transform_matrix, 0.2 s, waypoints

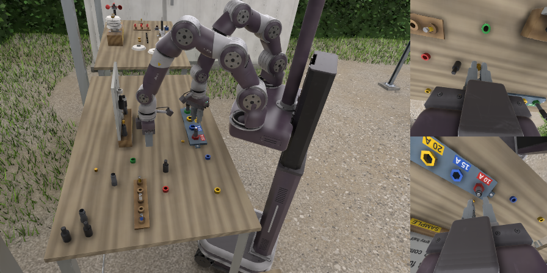R 314 64 124, 0 -1 -100, -98 22 0, 22. L 423 300 106, 0 0 -100, 57 -82 0, 10. Base. Camera -90 1066 815, 27 -76 -59, -92 -38 8
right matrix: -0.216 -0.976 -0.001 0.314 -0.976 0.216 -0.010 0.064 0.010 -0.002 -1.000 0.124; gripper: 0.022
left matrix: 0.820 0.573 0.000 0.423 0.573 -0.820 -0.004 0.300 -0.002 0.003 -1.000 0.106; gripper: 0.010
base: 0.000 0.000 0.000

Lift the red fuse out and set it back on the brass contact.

right matrix: -0.147 -0.989 -0.008 0.313 -0.989 0.147 -0.006 0.065 0.007 0.007 -1.000 0.120
left matrix: 0.820 0.573 0.002 0.423 0.573 -0.820 -0.003 0.300 0.000 0.004 -1.000 0.106; gripper: 0.000
